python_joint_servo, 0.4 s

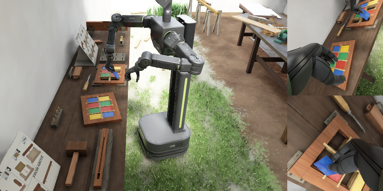R joints 93 28 -119 100 82 -67 91, 449 -100 96, -54 9 -84, 79 -29 -54, 0, tips 13 31 105, 18 44 106, 4 44 105, -10 42 103, -23 40 92. L joints 129 100 -123 120 -77 64 154, 397 358 267, 0 0 -100, -70 72 0, 39, tips 13 -14 105, 17 -65 106, 3 -65 105, -11 -66 102, -23 -68 92. Torso joints 738. Base. Camera 747 1710 1076, -25 -79 -55, -96 28 2
right.servo_j([1.615, 0.497, -2.082, 1.744, 1.437, -1.167, 1.583])
right.gripper.move(0.000)
right.move_thumb(0.013, 0.031, 0.105)
right.move_index(0.018, 0.044, 0.106)
right.move_middle(0.004, 0.044, 0.105)
right.move_ring(-0.010, 0.042, 0.103)
right.move_little(-0.023, 0.040, 0.092)
left.servo_j([2.250, 1.745, -2.150, 2.100, -1.344, 1.112, 2.680])
left.gripper.move(0.039)
left.move_thumb(0.013, -0.014, 0.105)
left.move_index(0.017, -0.065, 0.106)
left.move_middle(0.003, -0.065, 0.105)
left.move_ring(-0.011, -0.066, 0.102)
left.move_little(-0.023, -0.068, 0.092)
torso.move(0.738)
base.move(0.000, 0.000, 0.000)

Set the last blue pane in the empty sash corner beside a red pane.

right.servo_j([1.591, 0.494, -2.083, 1.730, 1.427, -1.147, 1.581])
right.move_thumb(0.012, 0.041, 0.102)
right.move_index(0.018, 0.038, 0.104)
right.move_ring(-0.010, 0.040, 0.101)
left.move_thumb(0.013, -0.013, 0.105)
left.move_ring(-0.010, -0.066, 0.102)
